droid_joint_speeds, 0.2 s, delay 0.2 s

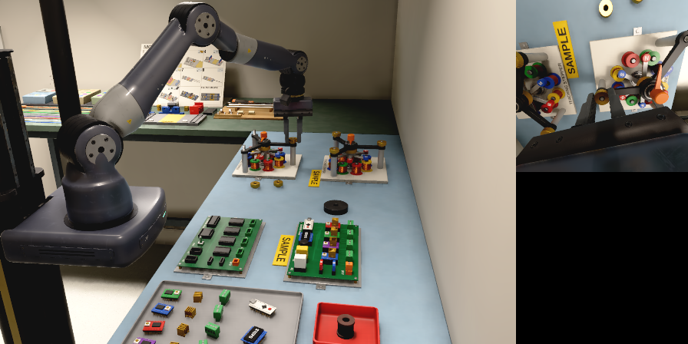R joints -47 56 51 0 73 130, 470 440 93, 0 0 -100, -99 -13 0, 24. Torso joints 512. Base. Camera 570 -952 540, -14 92 -37, 99 14 -3

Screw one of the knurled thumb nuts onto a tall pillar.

[0.00, 0.00, 0.00, 0.00, 0.00, -0.50, 0.69, 0.000, 0.000, 0.000, 0.00]
